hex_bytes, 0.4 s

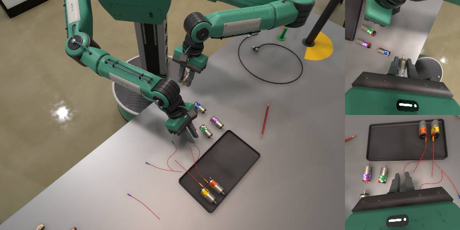R 72 769 358, 45 82 -35, -59 -2 -81, 15. L 45 690 549, -15 96 -23, -84 0 55, 24. Camera 814, 0 86 51, 100 0 0

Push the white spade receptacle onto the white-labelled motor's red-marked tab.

7798168DE7F3859836DCB8008038047FF800802FFF
